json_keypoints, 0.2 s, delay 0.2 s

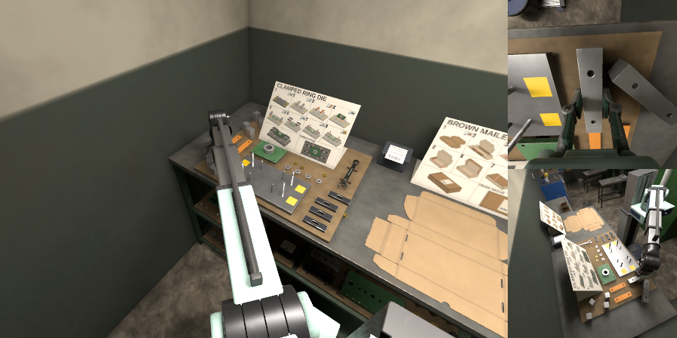R 587 -498 48, 0 0 -100, 100 -1 0, 30. Base. Camera 1 102 792, 41 -59 -70, -83 -56 0
{"arm": {"points": [586.5, -497.2, 167.5, 562.2, -497.3, 47.4, 611.8, -498.0, 47.6]}, "base": [0.0, 0.0, 0.000]}

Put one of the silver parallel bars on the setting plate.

{"arm": {"points": [582.1, -497.7, 195.5, 563.0, -498.0, 75.5, 602.3, -498.6, 75.6]}}
